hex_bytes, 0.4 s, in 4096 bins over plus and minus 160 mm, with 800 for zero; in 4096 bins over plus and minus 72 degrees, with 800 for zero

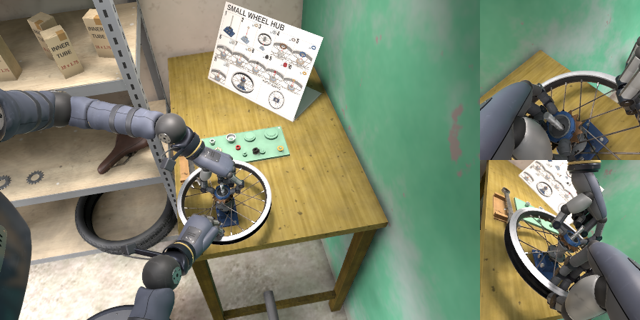R -143 820 432, 13 94 31, 36 -34 87, 9, tips 15 33 124, 21 57 125, 4 58 125, -12 59 122, -28 54 109. L -96 800 542, 4 98 -20, -99 6 14, 23, tips 18 -21 106, 16 -73 108, 6 -45 63, -10 -43 56, -22 -41 51. Base. Camera 897, -5 77 63, 100 6 0

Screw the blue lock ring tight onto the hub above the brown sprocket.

800800800800800800FFF8008008008008008008008008008008008008008008007EF8007FF728854C19EB3800800800800800800800800800800800800800800800800800800
